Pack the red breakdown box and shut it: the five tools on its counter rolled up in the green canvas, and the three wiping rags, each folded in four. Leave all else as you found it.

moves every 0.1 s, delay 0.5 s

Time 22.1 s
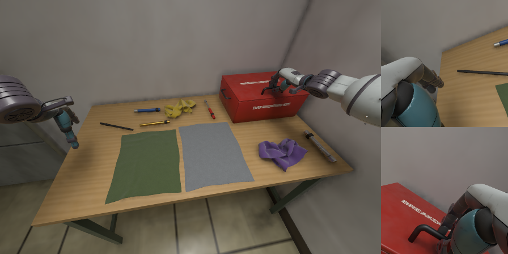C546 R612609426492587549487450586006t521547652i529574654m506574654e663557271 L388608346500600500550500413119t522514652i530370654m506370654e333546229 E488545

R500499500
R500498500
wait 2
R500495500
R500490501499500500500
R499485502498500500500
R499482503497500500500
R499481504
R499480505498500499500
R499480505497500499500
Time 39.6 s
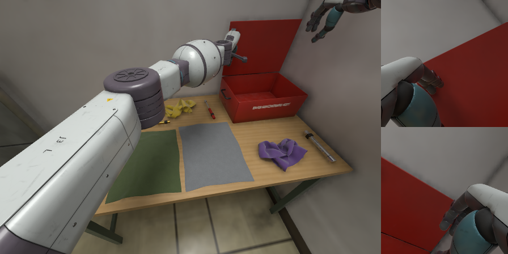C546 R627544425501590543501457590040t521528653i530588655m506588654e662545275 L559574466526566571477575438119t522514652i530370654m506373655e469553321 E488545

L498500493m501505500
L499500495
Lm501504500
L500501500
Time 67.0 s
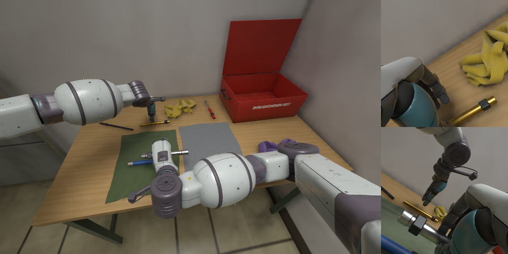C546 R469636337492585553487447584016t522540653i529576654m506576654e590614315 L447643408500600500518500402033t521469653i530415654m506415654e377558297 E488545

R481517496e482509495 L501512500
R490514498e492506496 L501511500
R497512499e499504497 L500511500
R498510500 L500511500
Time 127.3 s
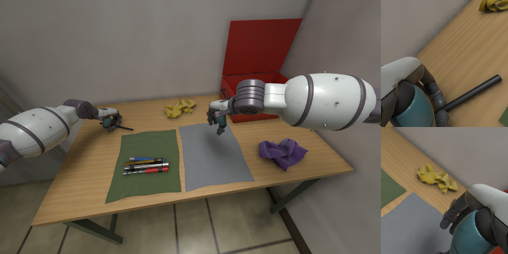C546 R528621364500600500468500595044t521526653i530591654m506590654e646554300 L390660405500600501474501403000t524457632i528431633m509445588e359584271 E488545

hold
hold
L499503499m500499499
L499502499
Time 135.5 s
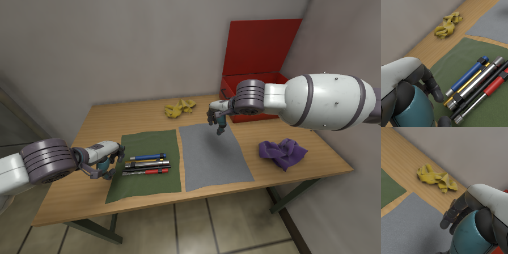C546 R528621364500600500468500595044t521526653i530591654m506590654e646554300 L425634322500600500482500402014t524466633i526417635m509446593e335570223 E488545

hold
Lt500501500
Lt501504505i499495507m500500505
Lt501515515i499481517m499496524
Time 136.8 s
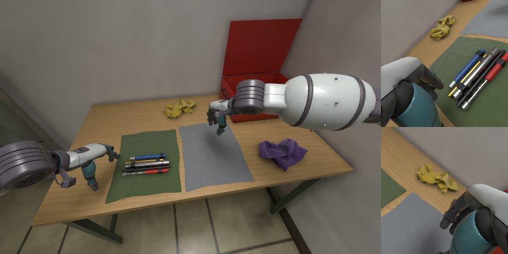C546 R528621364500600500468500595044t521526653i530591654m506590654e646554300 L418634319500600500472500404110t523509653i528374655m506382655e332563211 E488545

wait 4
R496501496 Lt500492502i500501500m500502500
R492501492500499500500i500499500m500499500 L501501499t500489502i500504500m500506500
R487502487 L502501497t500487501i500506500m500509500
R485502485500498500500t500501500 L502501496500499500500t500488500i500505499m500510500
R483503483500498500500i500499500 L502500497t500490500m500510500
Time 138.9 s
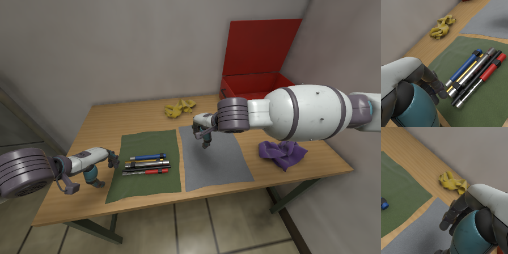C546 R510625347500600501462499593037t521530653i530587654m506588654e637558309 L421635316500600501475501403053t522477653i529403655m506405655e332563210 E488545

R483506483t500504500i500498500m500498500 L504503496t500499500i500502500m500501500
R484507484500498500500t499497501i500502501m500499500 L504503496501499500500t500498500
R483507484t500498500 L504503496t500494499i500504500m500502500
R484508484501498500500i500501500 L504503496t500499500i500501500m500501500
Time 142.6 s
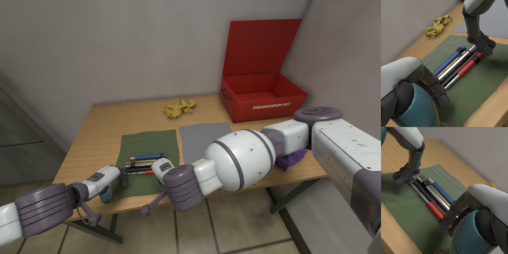C546 R474646311496600506452493588035t521531653i530585654m506586654e597586328 L431646306501600507481507402034t522469653i529415655m506415654e333570210 E488545

R500513498e499505498 L500512500
R500510498 L500509500
R500505500 L499507500
R500504500
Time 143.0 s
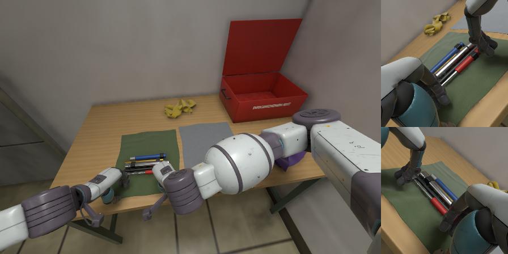C546 R474651311497600506452494588035t521531653i530585654m506586654e597588327 L431651306501600507481507402034t522469653i529415655m506415654e334572210 E488545

hold
hold
R499503503t501501500i500497500m500497500 L499506502t500498501i501502500m500502500
Rt501504500m500498500 L499505504t501496499i500504499
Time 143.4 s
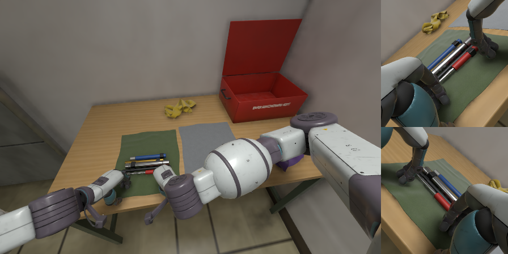C546 R474655310497600506452493588034t521531653i530585654m506586654e596590327 L431654306501600507481507402033t521469653i529415655m506415654e334574211 E488545

R498503504t502513497i500492498m500496498 L499504505t501487498i500509498m500505499
R498503505t502517496i500491497m500495498 L499504506t502483496i500511497m500505498
R498502506t502522494i500487497m500493498 L500503506t502477493i500513496m500507497
R498500504i500491498m500494499 L500502504t502482494i500510497m500506498
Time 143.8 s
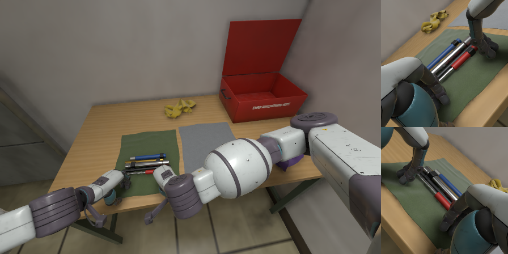C546 R474655310497600506452493588033t521532653i530585654m506586654e596591327 L431654306501600506480506402033t521468653i529415655m506415654e334574212 E488545

R498499503t501511496i500492498m500495499 L501500503t501485495i500509497m500506498
R499499502t498483505i500509503m500504502 L501500502i500507498m500505499
R499500503t498486506i500505504m500501503 L501500503t501491498i500508498m500505500
R499500503t499491505i500504503m500499502 L500500504t502491497i499510497m500504500
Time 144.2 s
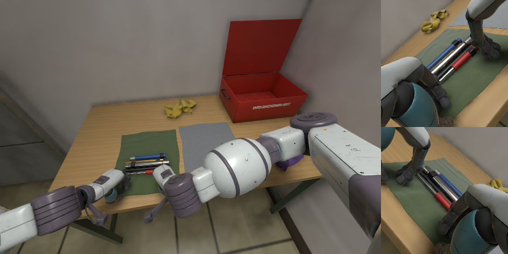C546 R474656311497600506452493588012t523545650i530576652m506580653e596591326 L432654307501600506481506402012t522456650i530426652m506420653e334575212 E488545

R498501503t500501502i500497501 L500500504t502489497i499512497m500504500
R499502502t500504501i500494500m500495500 L501500503t502488496i499513496m500504500
R499502502t500505500i500494500m500495500 L501500502i500514495
R499503502t500506499i500493499m500495500 L500500502t503486494i500515494m500504499
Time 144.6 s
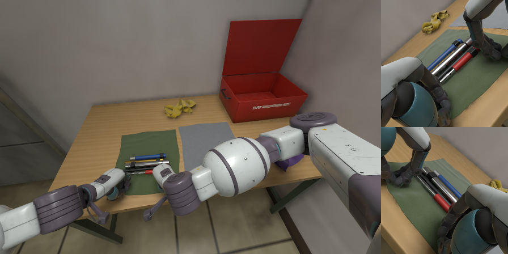C546 R473656312497600506452493588008t522547650i530574653m506578653e596590327 L432655309501600507481507402000t522444647i530431651m506428651e334576213 E488545

Rt500506500i500493500m500495500 Lm500504499
Rt500505500i500494500m500495500 Lt503485494
Rt500505500i500494499m500495500
Rt500507500i500495499m500495500 Li499516494
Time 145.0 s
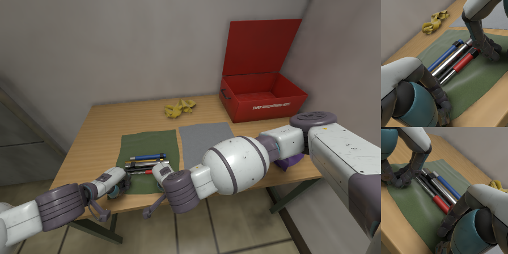C546 R472655313497600506452493588008t521544654i530572655m506573655e596590327 L432655310501600507481507402000t522444649i529432653m506433651e335576214 E488545

Rt500507499m500495500 Lt502485493m500502499
Rt501509497i499495498m500498499 Lt502484493m500503499
Rt502521492i499486494m501494497
Rt504531487i498479491m501492495 Li498516493
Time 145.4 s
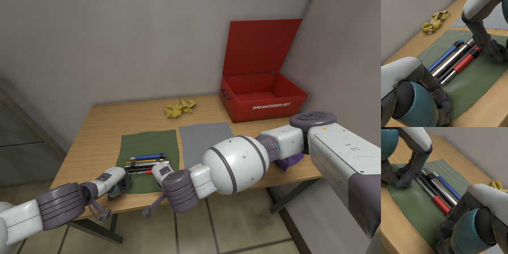C546 R472655313497600506452493588000t521548654i530565655m506567655e596590327 L432655310501600507481507402000t522443649i531432653m506435651e335576214 E488545

Rt504532486i498477490m501491495 Li498517493
hold
Rm500492496 Lt503483493
Lm501502499
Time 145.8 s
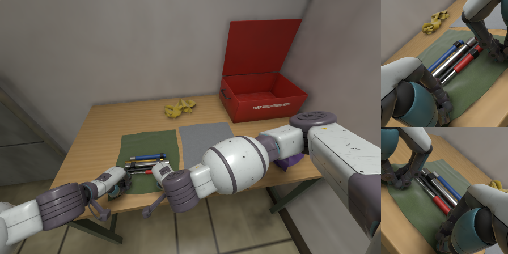C546 R472655313497600506452493588000t521551654i530564655m506562654e596590327 L432655310501600507481507402000t522444649i531433653m506436651e335576214 E488545

R500501501502500501500 L500501502502500499500
R500500503505500503500 L500499504505500499500m500503499
R499499503507500504500t505527489i497482492m501494497e503504498 L500499504508500498500t503485494i498515494m500501500
R499499501509500505500t503513494i499492496m500501499 L501499503510500498500t501496498i499508497m500497501
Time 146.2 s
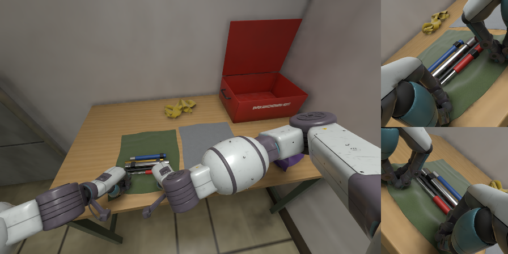C546 R472655314497600506452493588000t520553653i531562655m507561653e596590327 L432655310501600507481507402000t522444649i531433654m506437651e335576214 E488545

R499499500508500504500t502501499i497500499m500503501 L501499501509500498500t500509502i500498500m500491503
R499499501505500503500t501491501i495511502m500507501 L501499501506500499500t500514503i500494500m499489503
Rt502495501i497505500m500503501 L500499502t500511503i500495501m499493503
R499500503t503493501i499506500m500505500 L500500503501500500500t500510502i500493501m500494501
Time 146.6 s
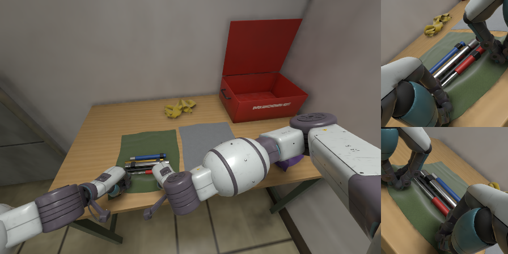C546 R472655314494599510453488587000t520553653i532562655m505560653e596591326 L432654311502599512481512403000t522443650i531432654m506438651e335576213 E488545

R499500503501500500500t501497500i500502500m501502500 L500500504i500497500m500497500
R498499503t501495500i500505500m501505500 L501501503t499509501i500495500m500495500
R498500502500500500500t500497500i500503500m500502500 L501501503t499505501i500499500m500498500
R498500503498500499500t500495500i500505500m500505500 L501501503499500500500t499508500i500496500m500496500
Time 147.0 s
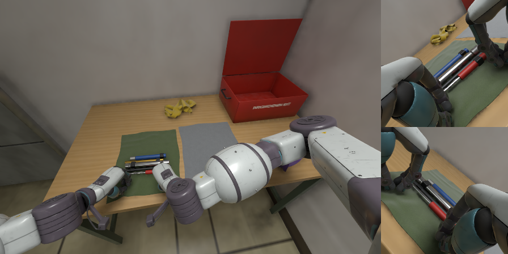C546 R471654315489598519453478586000t519551653i531566655m505566654e597593325 L433653312504598522481522404004t522453652i530429654m506428654e335577209 E488545

R498500503497500499500t500497500i500503500m500502500 L500501504497500500500i500498500m500498500
R498499504497500498500t500495500i500505500m500505500e497492504 L500502504496500501500t500511500i500494500m500495500e500498511
R498500504495500497500t500493500i500507500m500507500e497491505 L500502504494500501500t500511500i500495500m500495500e501499514
R498501504493500496500t500490500i500510500m500510500e496490506 L501502503492500502500t500510501
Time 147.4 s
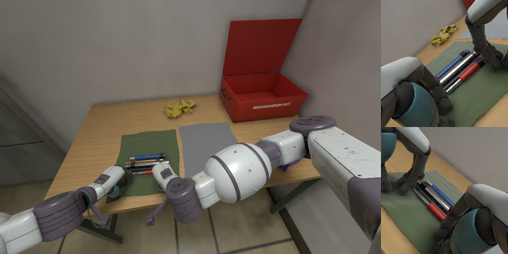C546 R471654316489597520453477585004t521546653i530570654m506571654e597593325 L433653314504597522481523404016t522460653i530423655m506423654e335577210 E488545

R499503503491500496500e496492505 L501503503490500502500t500507501
R499502503491500495500 L500503503490500502500
R499503502492500495500t500496500m500502500 L500503502491500502500
R499503502493500496500t500495501 L500504501492500502500
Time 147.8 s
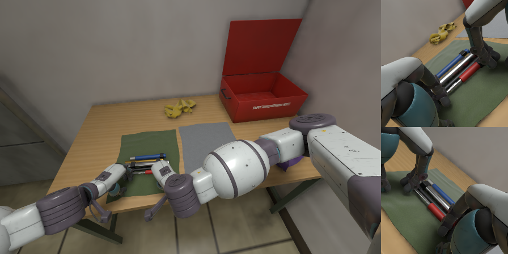C546 R470654317491598516453481586014t521541653i530575654m506575654e596592326 L433653315504598518481519404027t521466652i530418655m506419654e335577212 E488545

R499504501494500497500t500498500m500502501 L500503501494500501500t499504501
Lt500502500i500501500
Rt500501500 Lt501491499i500504499m500502500
Lt501484497i500508498m500504499
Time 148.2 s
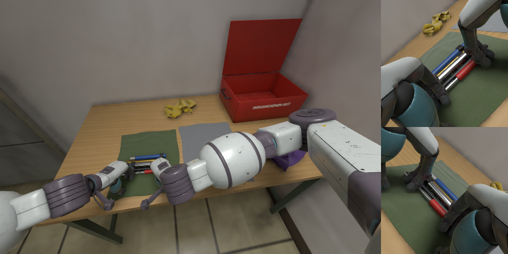C546 R470655318497600505452494588029t521534653i530584654m506583654e594588328 L433654316501600505481506402034t522471653i530416655m506416654e336578219 E488545

Lt501482497i500509498m500505499
L499503501t501489498
Rm500502502 Lt499509502i500492502m500494502
Lm500492502
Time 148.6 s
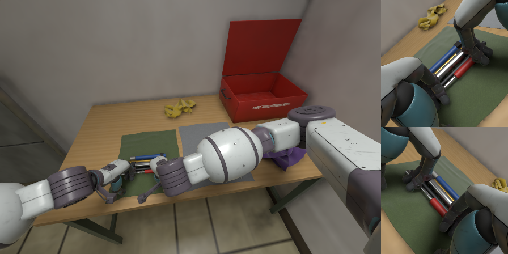C546 R470654319500600500452500588032t521531653i530584654m506583654e593586330 L433654316500600500481499402036t521474653i530416654m506416654e336578223 E488545

Rt500502500i500499500m500500501 Lt499508502i500495501m500494502
R499505501m500499500 L500502502m500497502
R498505502t501508498i500495499m501497499 L500503504t501495500i500502500m500500501
R498505503t502516496i499490498m501494498 L500503505t501485497i500508498m500504499
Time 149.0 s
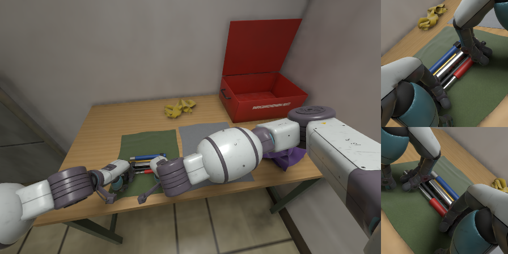C546 R470654319500600500452500588032t521532653i530584654m506584654e593586330 L433654316500600500481500402012t523456651i530425652m506422653e336578223 E488545

R498505503t502518495i499489497m501494498 L500503505t502476493i499514496m500507497
R498505502t502519494i500488496m500493498 L500503504t502474491i499517495m501508497
R498505502t501512496m500495499 L500502504t502485495i500510497m500505499
R498505502t500508498i500494499m500496500 L500501504i500506498m500502500
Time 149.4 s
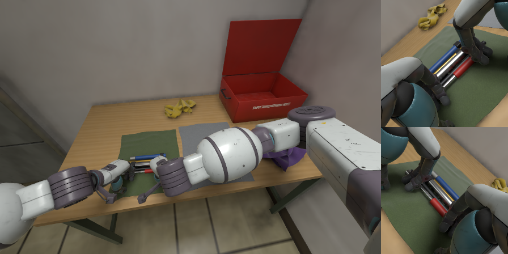C546 R470654319500600500452500588029t521533653i530583654m505583654e593586330 L433654316500600500481500402028t521466653i530418654m506417654e336578223 E488545

R498504503 L500500504t501493498i500507498m500501501
R498503503t499500501i500497500m500501502 L501501504t501491497i500509498m500502501
R498502504t499495503i500500501m500503503 L501501504
R498501503t499489504i500504502m500504503 L501501504t501489496i500511497m500502500
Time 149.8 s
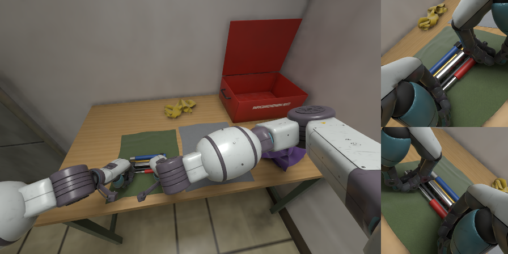C546 R469655320500600500452500588000t524554647i530570651m506574651e593586330 L433654317499600499481499402000t523445648i529430651m506427651e337579224 E488545

R498501503t499491503 L500501503t502486494i499513495m500503499
R499501502t500505499i500496499m500499500 L500501502t502485494i499513495m500503499
Rt502519494i500487496m500495499 Lt502485494i499514495
Rt503524490i500484494m500493497 Lm500502500
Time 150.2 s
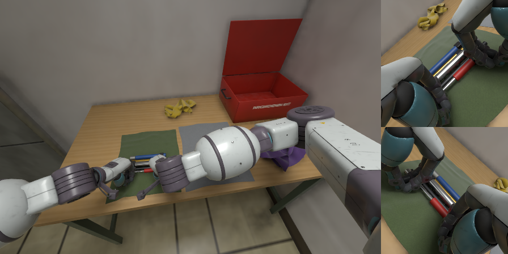C546 R469655320501600499452501588000t523554649i530570652m506570651e593586330 L434654318500600499481499402000t522444648i530431652m506431651e337579225 E488545

Rt502516494i499489496m500495498 Lt502487495i500513496
Ri499489496m500497499 Li500513495
Rt500489504i500505502m500505503 Lt503483493i500514494m500502499
Rt500493504i500501502m500501503 Lt503482493i499515494m500503500
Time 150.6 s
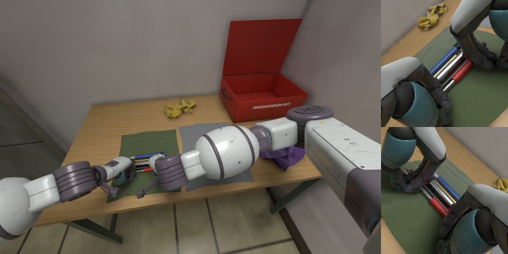C546 R468655321501600499452501588000t522550651i530570653m506570653e592586330 L434654319500600499481499402000t522444649i529431653m506434651e337579226 E488545

Rt500496503m500500502 Lt500507503i500499501m500497503
Rt500501501i500498501m500497501 Lt500505503i500501501m500499503
Rt500503500i500496500m500496500 Lt500503503i500502501m500501502
Rt500503500i500495500m500495500 Li500503501m500503501
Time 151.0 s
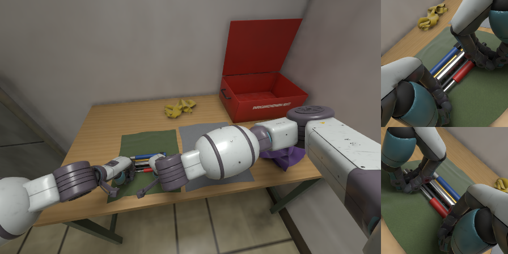C546 R468656321501600499452501588000t521556650i530568653m506566651e592586330 L434654319500600499481499402000t522444650i530432653m506434651e337579226 E488545

Rt500504500i500494500m500495500 Lt500497500i500504500m500505500
Rt500504500i500493499 Lt500495500i500505500m500505500
R500502500t501509497i500493497m500497498 Lt501492498i500505498m500502499
Rt502521493i499485494m501493497 Lt503480493i499513495m500505497
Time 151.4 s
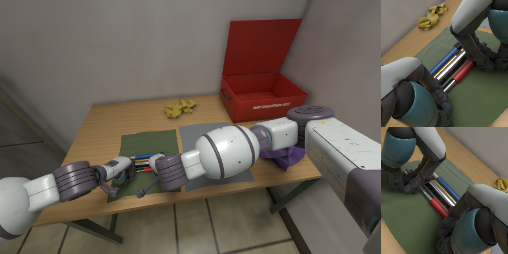C546 R468655321501600499452501588000t522551653i530569655m506566654e592586330 L434654319500600499481499402000t521449652i530433654m506433654e337579226 E488545

Rt504531487i499479491m501490495 Lt504470487i499520491m501509495
Rt504531487i499479491 Lt504469486i499521491
hold
Lm501509495
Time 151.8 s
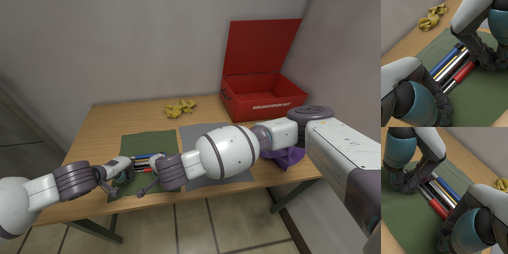C546 R468655321500600499452501588000t521552654i530566656m506561655e592586330 L434654320500600499481499402000t521449654i530435655m506438655e337579226 E488545

Rm501491495
hold
hold
hold
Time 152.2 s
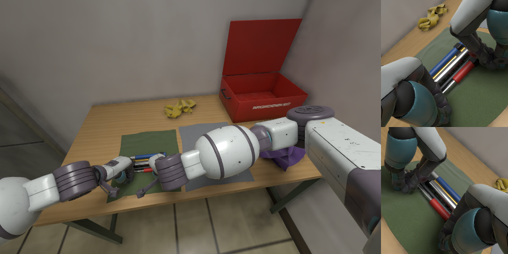C546 R468655321500600499452501588000t519553653i525565655m506560654e592586330 L434654319500600499481499402000t519446653i527436655m506438654e337579226 E488545

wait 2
R500500500t505526489i504480492m500494496 L499501499t505475489i501518492m500506496
R501499499t503505496i504495497m499509501 L499500499t504496497i501501498m499491501
R501496499t502482500i502517500m500519502e500495502 L499498498t503514500i501485501m500482501
R501494498501500501500t500473500i499523501m499529503e501494502 L499496497501500500500t502525501i501480501m499478502
R501493497i500521500m500519500e501496501 L499494496t502523501i501483500m500486500
R502494496502500501500t500487500i499511499m500511498 L500495496502500500500t500515500i501487499m500487499
R503495496i499504499 L500495495i501493499
R503496495501500500500 L499497494501500499500t500503500m500495500
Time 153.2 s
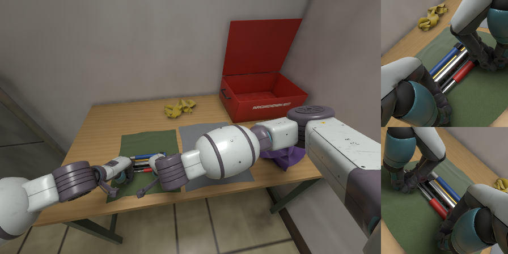C546 R468655321501600499452501588000t521554653i532564655m506562654e592586330 L434654319500600499481499402000t519446653i528435655m506437654e337579225 E488545

R503498494501500500500 L498497494501500499500
R503499494501500501500 L498498493502500500500m500501500
R504500494501500501500 L499499492
R504499494 L499500492501500500500
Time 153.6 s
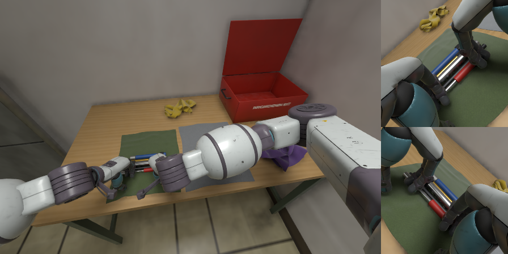C546 R469652320499600500452499588039t521528653i530587655m505588655e593585330 L434652318500600501481501402035t522470653i529415655m505415654e337578224 E488545

R504500493501500500500 L498500493
R503500493501500500500 L498500493501500499500
R503501493501500500500 L499500492
R503500493501500500500 L499500492501500500500
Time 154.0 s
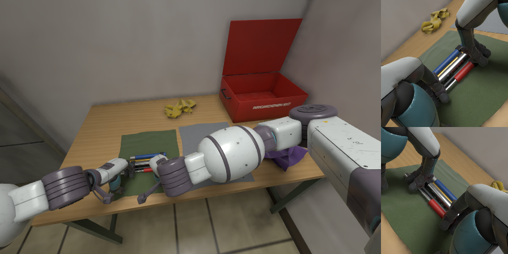C546 R470651318499600502452498588042t521527653i530589654m505589654e594585329 L433651315500600503481503402042t521473653i530411654m505410654e336577220 E488545

R504501493e502499500 L499500493
R504500494501500501500 L499500493501500500500
R503500494 L499500492
R503501494 L499501492
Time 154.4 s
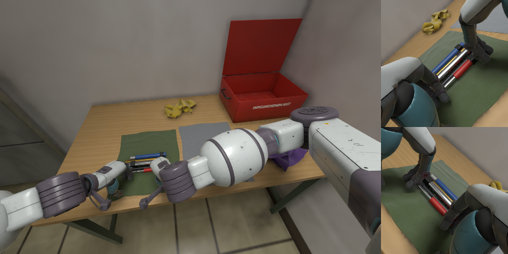C546 R471651315498600503452496588042t521527653i530589654m505589654e595586329 L432650312501600504481504402042t521473653i530411654m505411654e335575217 E488545

R502500495 L499500494
R502500496 L499500496
L499500498
hold
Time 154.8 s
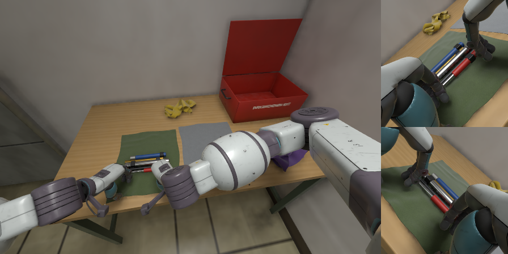C546 R473651313497600505452495588042t521527653i530589654m505589654e596587328 L432650310501600505481505402042t521473653i530411654m505411654e334574214 E488545

hold
R500503500 L500503500
R500506500 L500506500
R500508500 L500508499
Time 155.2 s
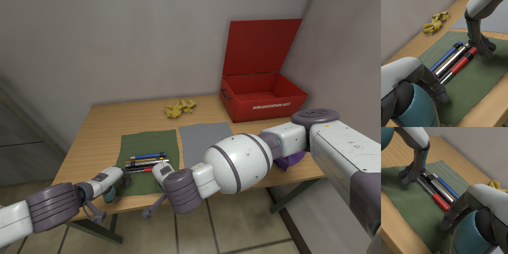C546 R474651311497600505452494588042t521527653i530589654m505589654e596588328 L432650307501600506481506402042t521473653i530411654m505411654e334573212 E488545

R500508500 L500508500
R500508500 L500508500
R500508500 L500507500
R500505500 L500506500e500500502
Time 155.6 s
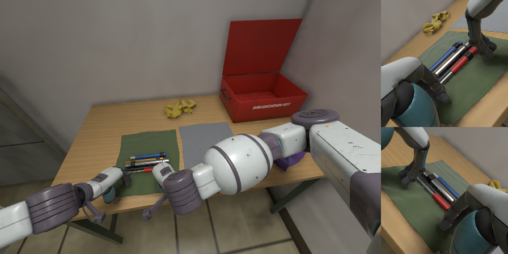C546 R474652311497600505452494588042t521527653i530589654m505589654e596588328 L432651307501600506481506402042t521473653i530411654m505411654e334573212 E488545

L500506500e499499501
R500504501501500500500
Rt500498501
hold
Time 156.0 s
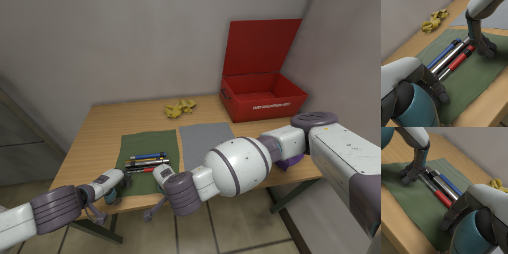C546 R474655311497600505452494588042t521527653i530589654m505589654e597590327 L432654307501600506481506402042t521473653i530411654m505411654e334575212 E488545

Rt500498501
Rt500499500 Lm500499500
R500505502t501504500i500498500m500499500e499499501 L500506502502500500500t501496500i500503500m500501500
R499505503t501511498i500493499m500497499 L500506503t502488498i500508499m500504499
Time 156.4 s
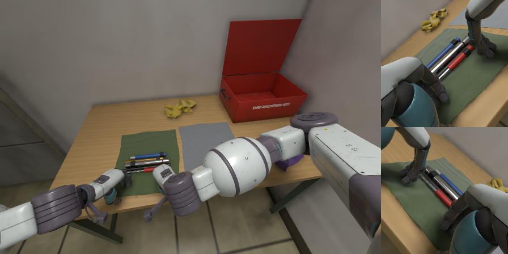C546 R474655311497600505452494588041t521528653i530589654m505589654e596590327 L432654307501600505481505402041t521472653i530411654m505411654e334574213 E488545

R498505504t502521495i500487497m501494498 L500506504t502478495i500514497m501507498
R498505505t502521495i500488497m501493498 L500506505502500499500t503477495i500512497m501507499
R498504505502500501500t502521494i500488497m500492499 L500505505t502478494i500512497m500508499
R499501503t501514496i500491498m500493499 L500503503t501486496i499509498m500507499
R499500501t501510497i500492498m500494499 L500502502t501490497i499508498m500506499
R499500502t500507498i500493498m500494499 L500502502501500500500t501493498i500507498m500506499
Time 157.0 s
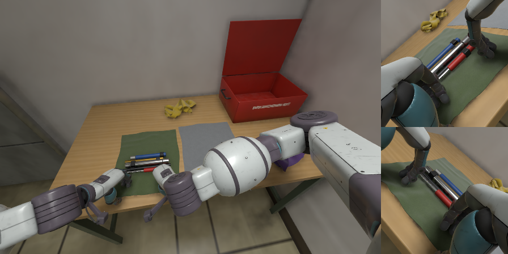C546 R474655311497600505452495588038t521529653i530586654m505588654e596589328 L432654307501600505480505402038t520472653i530414654m505412654e334574213 E488545

Rt500504499i500494499m500496500 L500502502t500497500i500505499m500504500
R499501502t498481506i500509503m500504503 L500502502t500501502i500502501m500502501
Ri500509503 Lt500504502i500500501
Ri500511503 Lt500506503i500499501m500500501
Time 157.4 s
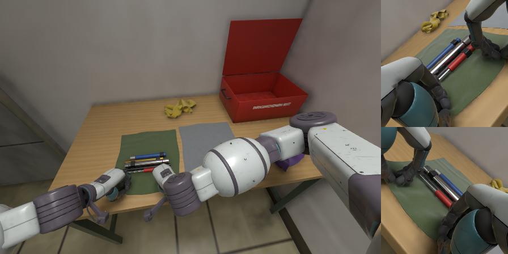C546 R473656312497600506452493587000t523555647i530571651m506579652e596590326 L432655308501600507480507402000t523446647i530429651m506422652e334575213 E488545

Rt499486504i500504502 Lt499507503i500498501m500499501
Rt499486504i500500501 Lt499509504i500496502m500499502
Rt499485504 L500503500t499509503m500499501
Rt500485503i500499499 Lt499509503m500499501
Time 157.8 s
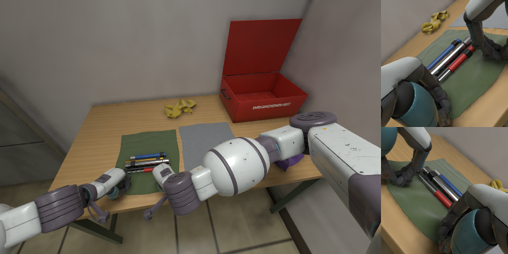C546 R473656313496600507452492587000t522553648i530571652m506575652e596590327 L432655309501600508480508402000t523445648i529431651m506427652e335575213 E488545

R500500500500500500500t500485503 L500500500
Rt500485503
Rt499488502
hold
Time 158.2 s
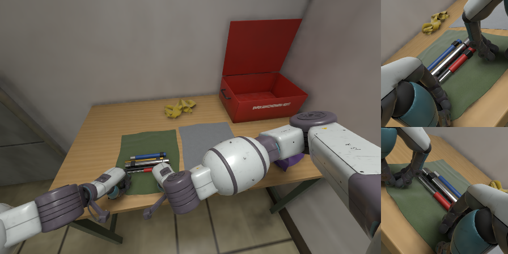C546 R472656313496600507452492588016t522543652i530580655m506579654e596590327 L432655310501600508480508402000t522447649i530429653m506426653e334575214 E488545

R500503499 L499502500
Rt499493500
R501504500499500499500t499494500 Lt500510502i500496500m500497500
R501505501497500498500t500495500 Lt500514503i500494501m500495501
